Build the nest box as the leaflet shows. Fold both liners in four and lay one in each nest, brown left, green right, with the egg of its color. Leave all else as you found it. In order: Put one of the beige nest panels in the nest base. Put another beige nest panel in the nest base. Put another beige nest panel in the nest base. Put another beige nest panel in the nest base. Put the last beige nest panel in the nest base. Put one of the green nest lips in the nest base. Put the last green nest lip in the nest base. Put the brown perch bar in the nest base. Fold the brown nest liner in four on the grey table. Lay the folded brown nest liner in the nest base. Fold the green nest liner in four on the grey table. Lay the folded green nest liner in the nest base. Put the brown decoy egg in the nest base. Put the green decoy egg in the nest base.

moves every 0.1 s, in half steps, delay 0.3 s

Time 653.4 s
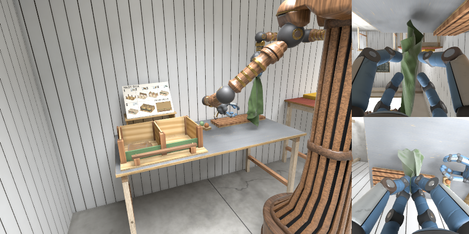C517 R665547658500600500406500535001t500490681i510502680m502511684r490498684e768479674 L616620650587543526451564559051t500535679i535500679m500465679r465500679e568560532

R504498498500506500500
hold
hold
hold
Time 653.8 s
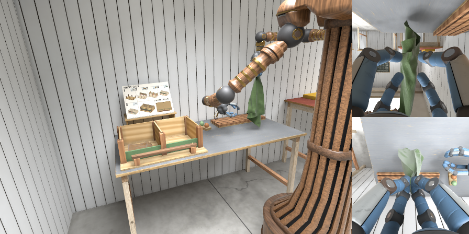C517 R666547657501600500412501547001t500490681i510502680m502511684r490498684e768479675 L616620650587543526451564559051t500535679i535500679m500465679r465500679e568560532

hold
hold
hold
hold
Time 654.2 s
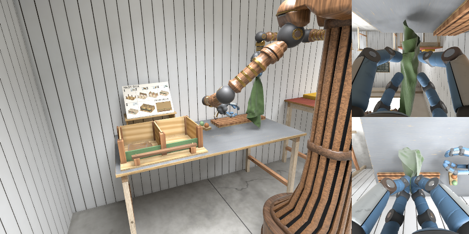C517 R666547658501600500412501547001t500490681i510502680m502511684r490498684e768479675 L616620650587543526451564559051t500535679i535500679m500465679r465500679e568560532

hold
hold
hold
hold
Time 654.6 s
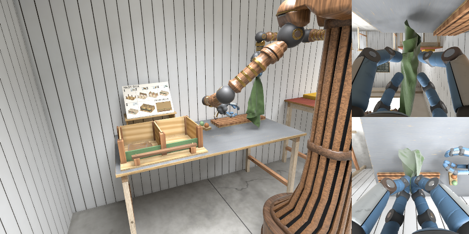C517 R666547657501600500412501547001t500490681i510502680m502511684r490498684e768479675 L616620650587543526451564559051t500535679i535500679m500465679r465500679e568560532

hold
hold
hold
hold
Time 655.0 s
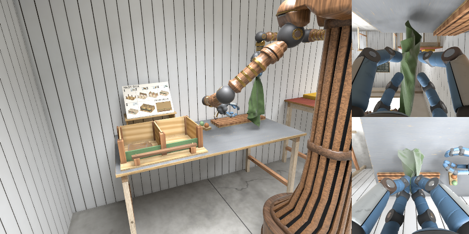C517 R666547658501600500412501547001t500490681i510502680m502511684r490498684e768479675 L616620650587543526451564559051t500535679i535500679m500465679r465500679e568560532

hold
hold
hold
hold
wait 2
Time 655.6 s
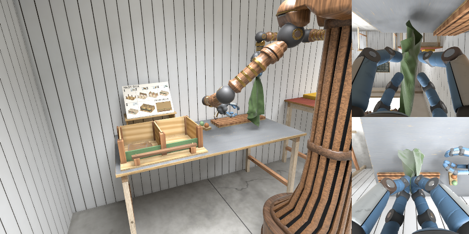C517 R666547658501600500412501547001t500490681i510502680m502511684r490498684e768479675 L616620650587543526451564559051t500535679i535500679m500465679r465500679e568560532

hold
hold
hold
hold
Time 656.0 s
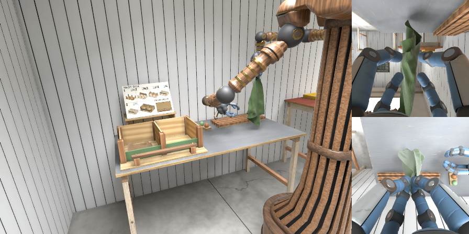C517 R666547658501600500412501547001t500490681i510502680m502511684r490498684e768479675 L616620650587543526451564559051t500535679i535500679m500465679r465500679e568560532

hold
hold
R503498497503502501500
hold
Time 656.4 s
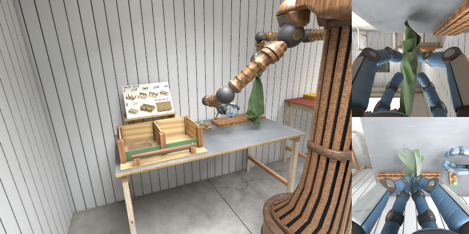C517 R666547658501600500412501547001t500490681i510502680m502511684r490498684e768479675 L616620650587543526451564559051t500535679i535500679m500465679r465500679e568560532

R504498498500506500500 L503498497
R504498498500510500500 L505498496503498501500
R504498498500516500500 L505496496
R504498498500520500500e500496500 L504496494500496500500
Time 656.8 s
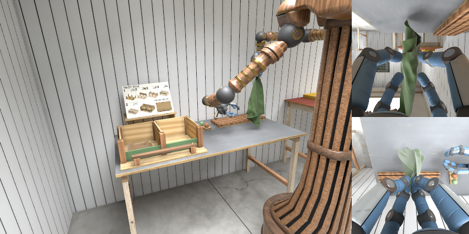C517 R666547657500600501412500548001t500490681i510502680m502511684r490498684e768479674 L616620650587543526451564559051t500535679i535500679m500465679r465500679e568560532

R504498498500526500500 L505496491
R504498498501530502500 L509496490500494500500
R504498498501532502500 L509496490500492500500
R504498498500532500500 L510496487500492500500
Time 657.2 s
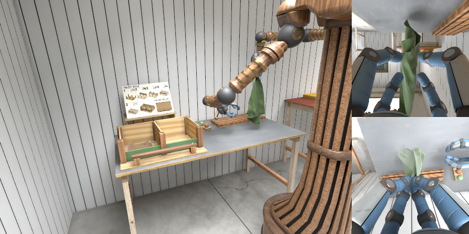C517 R666547658501600500419500559001t500490681i510501680m502511684r490498684e768478674 L616620649586543529449564558051t500535679i535500679m500465679r465500679e569561530

R503498497500532500500e496496500 L511496485500490500500e504504472
R503500497500532500500 L510494483500488500500
R504498498500532500500 L511494480500488500500
R504498498501532502500 L514494481500488500500
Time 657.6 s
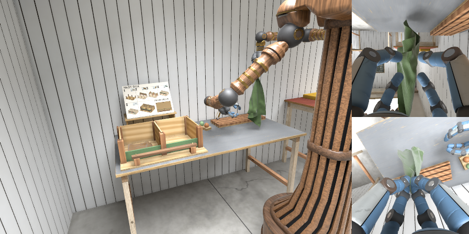C517 R666546657500600500436500577001t500490681i510501680m502511684r490498684e769478674 L618619647584543533446564555051t500535679i535500679m500465679r465500679e570562524

R504498498501532502500 L516494480500488500500
R504498498500532500500e496496500 L517494480500486500500
R502498499500532500500 L516494480502486499500
R502498499501532502500 L516494480502486499500
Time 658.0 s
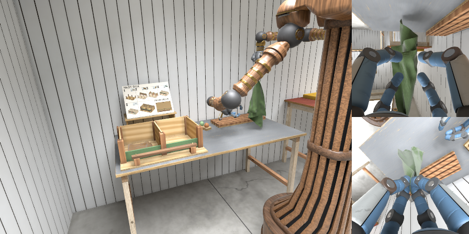C517 R666547657500600500459500591001t500490681i509501680m502511684r490498684e769477674 L620618643580543542440564549051t500535679i535500679m500465679r465500679e573564512

R504500498501532502500 L517494480500488500500
R504498498500532500500e497494499 L518492481500488500500e508498466
R504498498500532500500 L519494483500488500500e502490469
R504498498500534500500 L520494485500488500500e497486473
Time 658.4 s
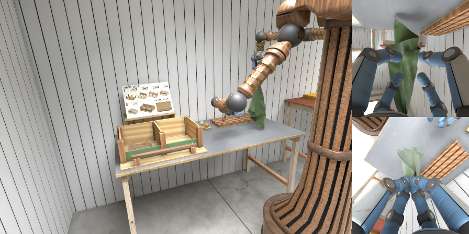C517 R666547657500600500480500598001t500490681i509501680m502511684r490498684e769477674 L623618640576542550436564543051t500535679i535500679m500465679r465500679e576565504

R504500498500534500500 L520494485500488500500e494484476
R504498498500532500500 L520496485500488500500e491484478
R504498498501532502500i455499461 L522496486500490500500e490484482
R504498498501532502500 L523494488500490500500e489482485
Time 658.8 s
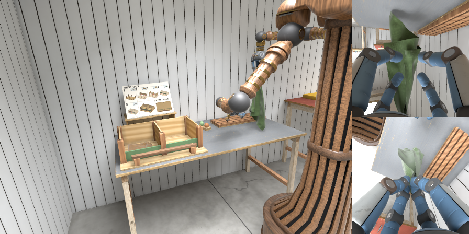C517 R666547657500600500505500600001t500490681i509501680m502511684r490497684e769475674 L626617637571542557432564537051t500535679i535500679m500465679r465500679e577563496

R504498498500532500500 L523494488501490502500e486480488
R504498498500530500500 L521496489500490500500e485480491
R502498499500518500500 L514496492e492490497
Le498498501
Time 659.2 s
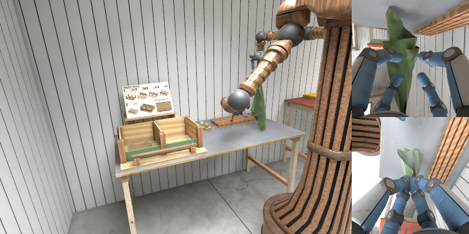C517 R666546657499600500529500596001t500490681i509501680m502511684r490497684e769475674 L631616634565542563429564531051t500535679i535500679m500465679r465500679e575559490

hold
hold
hold
R503498497500514500500 L513498495501496502500e490490502
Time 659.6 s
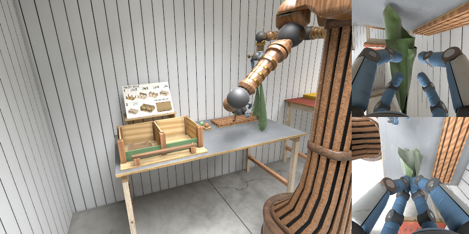C517 R666546658500600500540500592001t500489681i509501680m502511684r490497684e769474674 L632615633563542565429564528051t500535679i535500679m500465679r465500679e573556488

R503498497500528500500 L522496491501492502500e480478500
R503498497500534500500 L523494488500490500500e477474501
R504498498501534502500 L523494488500490500500e472470505
R504498500501532502500 L524496490500490500500e467466514
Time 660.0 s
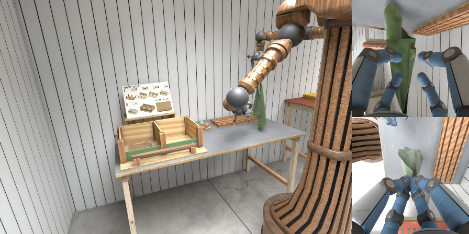C517 R665547657500600500546500589001t500489681i509501680m502511684r490497684e769474674 L634615633562542566428564527051t500535679i535500679m500465679r465500679e572555488

R504498500500532500500 L522496491500490500500e462462523
R504500498500532500500 L519498490500490500500e463462526
R503500497500532500500 L519496490500492500500e475474519
R504498498500532500500 L521492489502494499500e514512487
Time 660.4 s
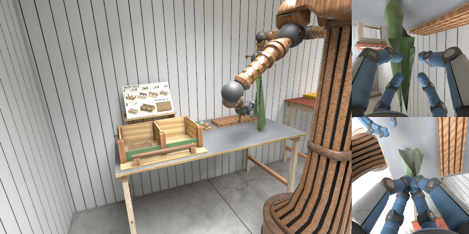C517 R666546657499600501567500574002t500489681i509501679m502511684r490497684e769473674 L638615631556542571426564521051t500535679i535500679m500465679r465500679e566548489

R504496498500532500500 L518494490502494499500e546542459
R505496496500532500500 L515494494500494500500e547542463
R503498497500530500500 L513496495e531528480
R501500497500520500500e492448492 L508498499500498500500e515514494
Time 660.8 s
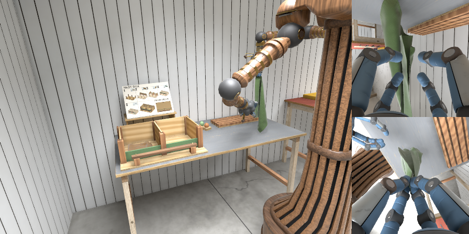C517 R665547658500600500583500556002t500489681i508502679m502511684r490497684e769472674 L642614629552542574425564517051t500535679i535500679m500465679r465500679e563545490

R502502499500514500500e490394481 L504500500500498500500e504506500
R501498497500510500500e482370468 Le501502502
R503496497501510502500e477372460 L505498496e503504501
R504494498501512502500e474390459 L505496496500498500500e501502502
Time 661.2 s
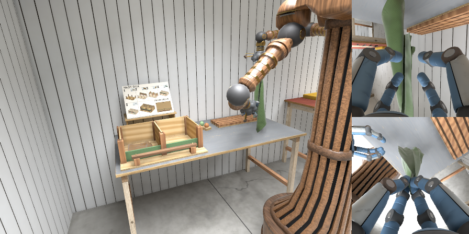C517 R666547657500600500593500538002t500489681i508502679m501511684r490497684e767460672 L643614629550542576425564515051t500535679i535500679m500465679r465500679e571551483

R506496500501510502500e476418464 L506498498e497500503
R505496502499506503500e484454477 L506498498e494498507
R505498502498504501500e492484491 Le491496508
hold
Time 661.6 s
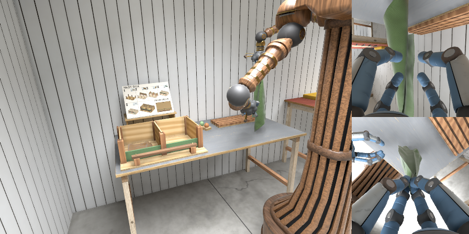C517 R665547657500600501595499531002t500489681i508502679m501511684r490497684e763440665 L643614628550542576425564514051t500535679i535500679m500465679r465500679e572551483

hold
hold
hold
hold
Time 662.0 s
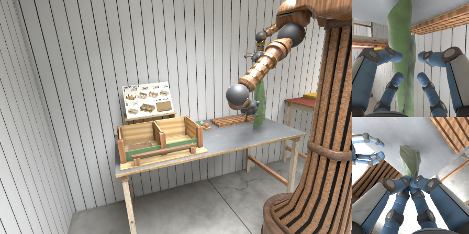C517 R666547658500600500596500529002t500489681i508502679m501511684r490497684e761433662 L644614628550542576425564514051t500535679i535500679m500465679r465500679e571551483

hold
hold
hold
hold
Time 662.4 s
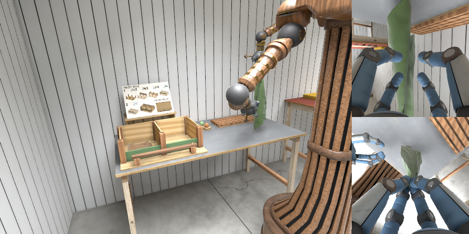C517 R666547657500600500596500529002t500489681i508502679m501511684r490497684e761433662 L644613628550542576425564514051t500535679i535500679m500465679r465500679e571551483

hold
hold
hold
hold
